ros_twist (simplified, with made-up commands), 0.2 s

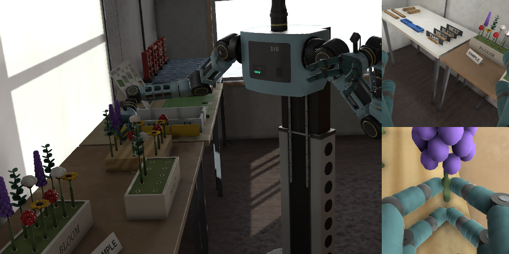R 421 -570 93, 67 41 -63, 52 -85 0, 3, tips 19 -8 130, 19 11 131, -19 6 130, -19 -4 130. L 376 427 437, 96 -14 -23, -11 -99 13, 112, tips 19 66 131, 19 -66 131, -19 -66 131, -19 66 131. Base. Camera 1567 1211 752, -63 -72 -29, -74 67 -8

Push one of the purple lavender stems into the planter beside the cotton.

right_twist: {linear: {x: -0.002, y: 0.001, z: 0.024}, angular: {x: 0.00, y: 0.00, z: 0.00}}
right_gripper: {position: 0.000}
right_thumb: {thumb_x: 0.000, thumb_y: 0.000, thumb_z: 0.000}
right_index: {index_x: 0.000, index_y: 0.000, index_z: 0.000}
right_middle: {middle_x: 0.000, middle_y: 0.000, middle_z: 0.000}
right_ring: {ring_x: 0.000, ring_y: 0.000, ring_z: 0.000}
left_twist: {linear: {x: 0.000, y: 0.000, z: 0.000}, angular: {x: 0.00, y: 0.00, z: 0.00}}
left_gripper: {position: 0.112}
left_thumb: {thumb_x: 0.000, thumb_y: 0.000, thumb_z: 0.000}
left_index: {index_x: 0.000, index_y: 0.000, index_z: 0.000}
left_middle: {middle_x: 0.000, middle_y: 0.000, middle_z: 0.000}
left_ring: {ring_x: 0.000, ring_y: 0.000, ring_z: 0.000}
cmd_vel: {linear: {x: 0.000, y: 0.000}, angular: {z: 0.00}}
